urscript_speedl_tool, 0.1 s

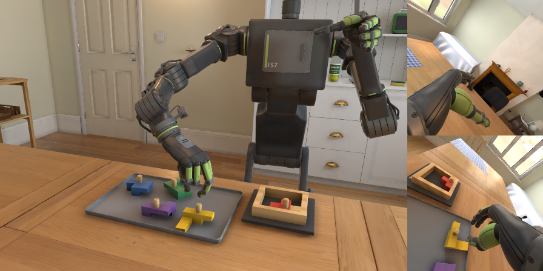R -16 358 706, 5 100 -6, 85 -7 -52, 27, tips 15 26 125, 23 68 125, 6 68 125, -10 40 66, -21 39 59. L 300 -12 743, -86 18 -49, -49 2 87, 96, tips 15 12 123, 21 -106 124, 4 -106 125, -13 -107 122, -28 -104 102. Camera 1226, 1 30 95, 100 -2 0

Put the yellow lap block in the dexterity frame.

speedl(in_tool([-0.006, -0.008, 0.005, 0.05, 0.06, -0.03]), a=5) # right
rq_move(184) # right
set_thumb([0.000, 0.000, 0.000]) # right
set_index([0.000, 0.000, 0.000]) # right
set_middle([0.000, 0.000, 0.000]) # right
set_ring([0.000, 0.000, 0.000]) # right
set_little([0.000, 0.000, 0.000]) # right
speedl(in_tool([0.000, 0.000, 0.000, 0.00, 0.00, 0.00]), a=5) # left
rq_move(0) # left
set_thumb([0.000, 0.000, 0.000]) # left
set_index([0.000, 0.000, 0.000]) # left
set_middle([0.000, 0.000, 0.000]) # left
set_ring([0.000, 0.000, 0.000]) # left
set_little([0.000, 0.000, 0.000]) # left
